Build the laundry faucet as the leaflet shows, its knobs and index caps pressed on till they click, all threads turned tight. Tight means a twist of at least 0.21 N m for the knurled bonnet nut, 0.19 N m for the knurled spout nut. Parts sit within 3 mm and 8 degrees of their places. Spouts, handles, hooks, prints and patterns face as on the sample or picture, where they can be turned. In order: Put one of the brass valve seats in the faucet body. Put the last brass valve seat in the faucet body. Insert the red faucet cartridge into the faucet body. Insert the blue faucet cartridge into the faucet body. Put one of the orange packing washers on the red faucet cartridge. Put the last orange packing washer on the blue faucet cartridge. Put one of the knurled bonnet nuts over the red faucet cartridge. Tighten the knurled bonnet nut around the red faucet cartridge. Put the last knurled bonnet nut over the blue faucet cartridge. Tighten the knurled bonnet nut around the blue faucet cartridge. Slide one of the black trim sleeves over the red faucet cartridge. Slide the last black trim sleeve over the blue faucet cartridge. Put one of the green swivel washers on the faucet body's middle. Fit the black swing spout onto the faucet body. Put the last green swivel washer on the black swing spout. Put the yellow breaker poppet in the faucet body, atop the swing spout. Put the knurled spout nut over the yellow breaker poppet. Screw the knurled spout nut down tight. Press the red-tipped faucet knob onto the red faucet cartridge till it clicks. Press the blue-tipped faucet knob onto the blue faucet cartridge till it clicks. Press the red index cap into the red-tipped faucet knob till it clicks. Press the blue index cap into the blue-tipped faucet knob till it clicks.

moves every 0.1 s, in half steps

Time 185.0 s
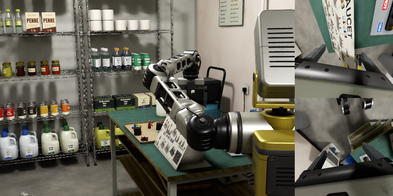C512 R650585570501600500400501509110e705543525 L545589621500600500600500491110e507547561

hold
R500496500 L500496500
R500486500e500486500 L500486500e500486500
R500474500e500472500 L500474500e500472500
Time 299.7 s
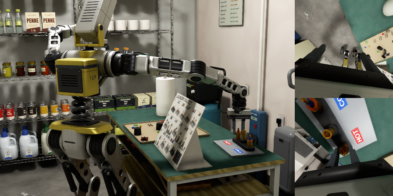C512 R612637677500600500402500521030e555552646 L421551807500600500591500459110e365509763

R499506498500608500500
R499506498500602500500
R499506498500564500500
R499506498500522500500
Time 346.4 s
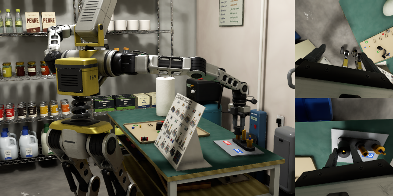C512 R612633677500600500550500413038e555548645 L421551806500600500591500459110e365508762

R500530500
R500528500
R501520502
R500512500
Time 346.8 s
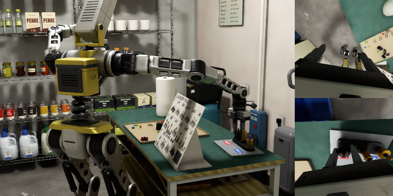C512 R613638677500600500550500413038e555551648 L421551806500600500591500459110e365508762

R500506500
hold
R500502500500500500500
hold
R500502500500500500514
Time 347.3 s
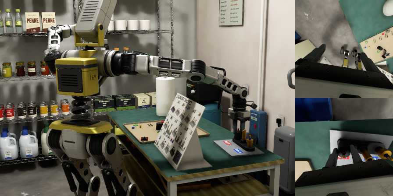C512 R613638677500600500550500413038e555552648 L421551806500600500591500459110e365508762

hold
hold
hold
R500498500
R500486500
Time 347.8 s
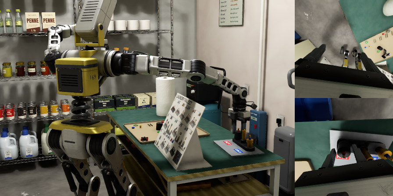C512 R613639677500600500550500413052e555552648 L421551806500600500591500459110e365508762

R500472500
R495456503
R485444509
R463446525
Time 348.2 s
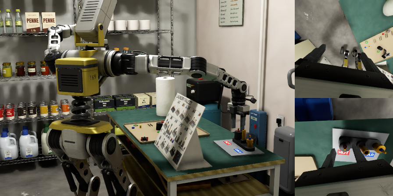C512 R611629678500600500550500413052e555546642 L421551806500600500591500459110e365508762

R442456540502500499500
R428468551
R422478557501500497500
R417486560
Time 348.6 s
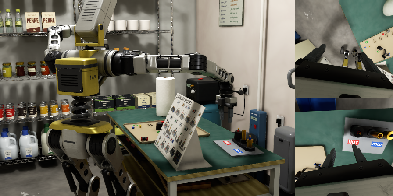C512 R596622688502600501550500413052e553543634 L421551806500600500591500459110e365508762

R415490561502500499500
R415494561
R415498561502500499500
R414500559
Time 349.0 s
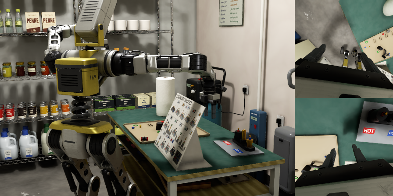C512 R577620701504600502550500413052e554543635 L421551806500600500591500459110e365508762

R416502558502500499500e506492536 Le502500499
R417504560e508492547
R417504560502500499500e506494552
R414506559502500499500e504494561
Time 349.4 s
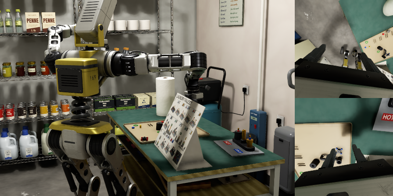C512 R559621714505600502550500413052e555541645 L421551807500600500591500459110e365508762

R417508560e502494564
R417510560502502499500e498500574
R417512560501502497500e495502576
R416514558501500497500e490500579
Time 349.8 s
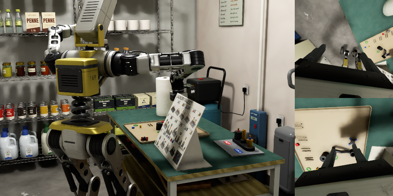C512 R540623727507600503549499413052e554541661 L421551806500600500591500459110e365508762

R419516559502500499500e482502586
R420522558502500499500
R421526555503500498500
R433532548
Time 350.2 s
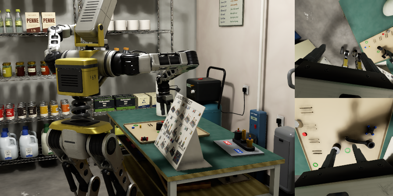C512 R522628739509600504549500413052e549543679 L421551806500600500591500459110e365508762

R450536537
R470534520
R488528507
R498518501
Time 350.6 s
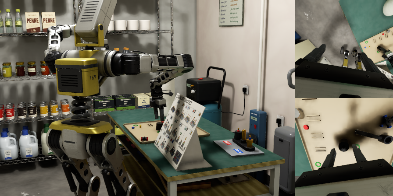C512 R514635744509600505549500413052e545547688 L421551806500600500591500459110e365508762

R500510500
hold
hold
hold
R501508502
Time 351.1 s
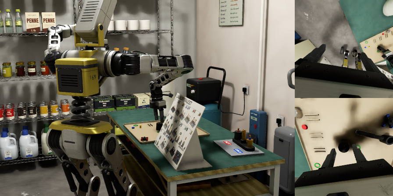C512 R514636744509600505549500413052e544548688 L421551806500600500591500459110e365508762

R501518502
R500526500
R500528500
R500524500
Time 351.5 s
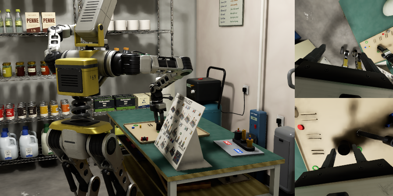C512 R514641745509600505549500413052e544551689 L421551806500600500591500459110e365508762

R500520500
Re495500508
R500504500
hold
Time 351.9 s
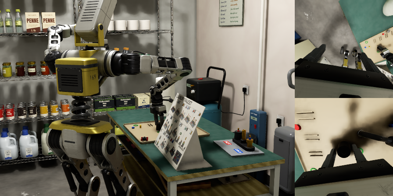C512 R514644745509599505549500413052e543552690 L421551806500600500591500459110e365508762

R500500500499500498460
R500498500499500498460
R500498500500500500461
hold
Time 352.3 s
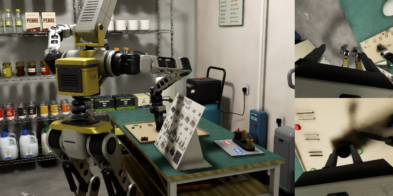C512 R514644745509599505549500413038e543552690 L421551807500600500591500459110e365508762

hold
hold
R500486500
R502468499
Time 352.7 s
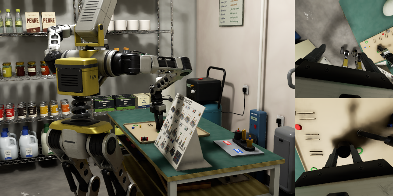C512 R514642745509599505549500413038e543551690 L421551807500600500591500459110e365508762

R509450492
R521438478
R542438458
R559448443500500500500
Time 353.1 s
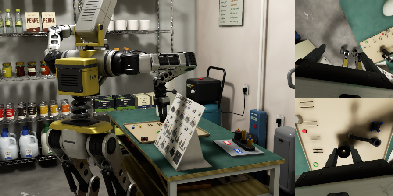C512 R521629738509599505549500413038e548544681 L421551807500600500591500459110e365508762

R569460432
R571468429e525480403
R576474428e519484397
R576478428e511494395
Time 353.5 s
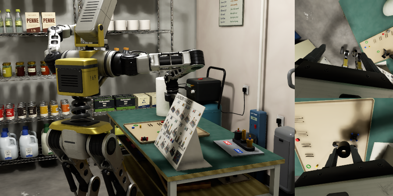C512 R538622723509599505549500413038e555540659 L421551807500600500591500459110e365508762

R575482426e503502402
R575484426e496506404
R576484425
R576488425
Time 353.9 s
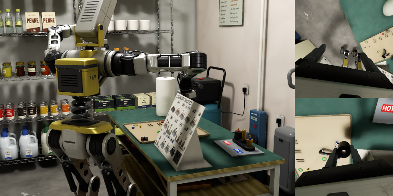C512 R555618706509599505549500413038e554541637 L421551806500600500591500459110e365508762

R577488427
R577490427
R576492425
R576492425
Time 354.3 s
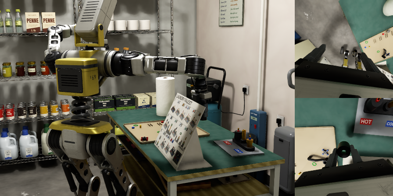C512 R572616690509599505549500413038e549544621 L421551806500600500591500459110e365508762

R576494425
R577494427e478514464
R576496425e482516471
R576498425
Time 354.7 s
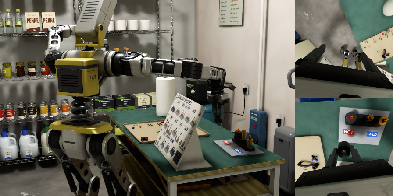C512 R589615674508600505549500413038e545547613 L421551806500600500591500459110e365508762

R576500425
R577502427
R576506425
R575510426
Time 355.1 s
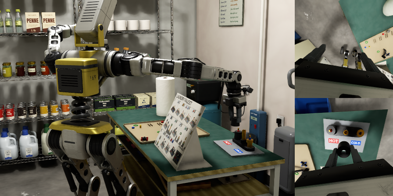C512 R606616658508600505549500413038e545547612 L421551806500600500591500459110e365508762

R572516433
R562524441
R542534461
R524540478
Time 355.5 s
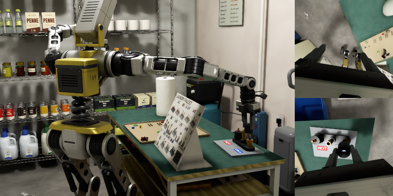C512 R618622647508600505549500413038e548545619 L421551806500600500591500459110e365508762

R511538491
R502532496
R500520500
R500508500
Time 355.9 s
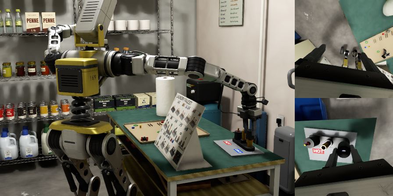C512 R619628646509599505549500413038e550545623 L421551806500600500591500459110e365508762

R500502500
hold
hold
R501506502
R503512501
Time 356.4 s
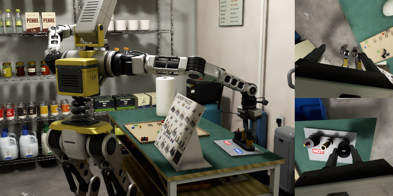C512 R619629646509599505549500413038e550546624 L421551806500600500591500459110e365508762

R503512501
R500510500
R500508500501500497500
hold
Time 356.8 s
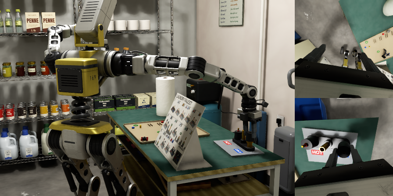C512 R619631646509599505549500413038e551546625 L421551806500600500591500459110e365508762

hold
hold
R503510501
R502522499
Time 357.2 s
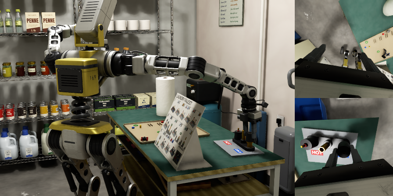C512 R619632646509599505549500413038e551546626 L421551806500600500591500459110e365508762

R503530501
R502530499
R502522499
R503512501
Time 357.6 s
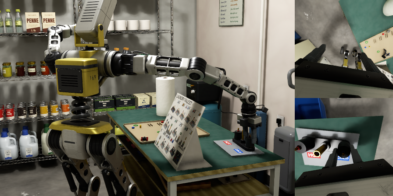C512 R619638646509599505549500413038e552548630 L421551807500600500591500459110e365508762

R501506502
hold
hold
R502500499500500500510
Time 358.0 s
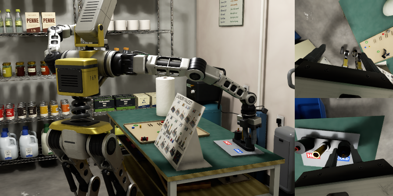C512 R619639646509599505549500413038e552548630 L421551806500600500591500459110e365508762

hold
hold
hold
R498498501
R500486500
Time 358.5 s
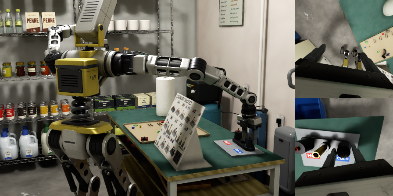C512 R619639647509599505549500413048e552548630 L421551806500600500591500459110e365508762

R500470500
R495452503
R488440512500500500493
R470444532501500502500
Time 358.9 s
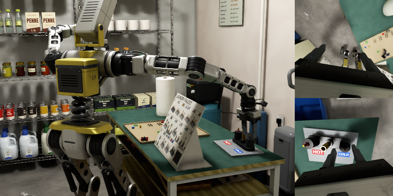C512 R618629648509599505549500413048e550546623 L421551806500600500591500459110e365508762

R451454551499500503500
R436468565
R427482573498500501500
R422492576498500504500
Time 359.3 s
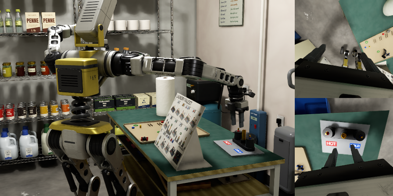C512 R604621661509600505549500413041e546546614 L421551806500600500591500459110e365508762

R422498576
R419500575
R419502575500500504500
R421504574
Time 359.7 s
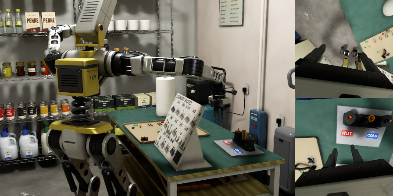C512 R587621677507600504549500413041e547545616 L421551806500600500591500459110e365508762

R420508572499500503500
R419510571499500503500
R419510571498500504500
R417510572
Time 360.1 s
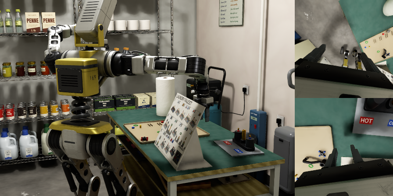C512 R569623693505600502549500413041e551544625 L421551806500600500591500459110e365508762

R416512570499500503500
R417514567
R417514567499500503500
R417516567499500503500
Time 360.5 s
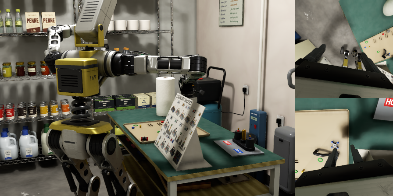C512 R550626708504600502549499413041e554545639 L421551806500600500591500459110e365508762

R415518564499500503500
R415522561499500503500e502506588
R415526561499500503500
R416532558499500503500
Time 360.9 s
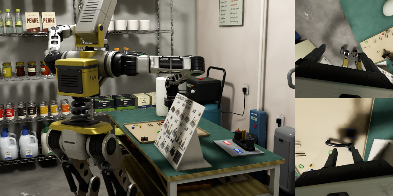C512 R531630721502600501549499413041e555547659 L421551807500600500591500459110e365509762

R418540550499500503500
R432548539
R448552527501500502500
R472544515
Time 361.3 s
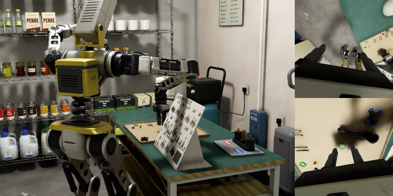C512 R515641730501600500549500413041e550554675 L421551807500600500591500459110e365509762

R491534505
R500520500
R500508500
R500502500
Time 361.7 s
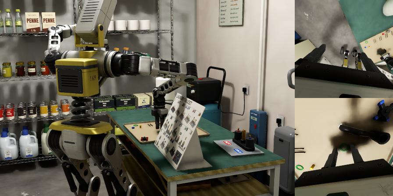C512 R514646731501600500549500413041e549557677 L421551806500600500591500459110e365509762

R500502500
hold
hold
hold
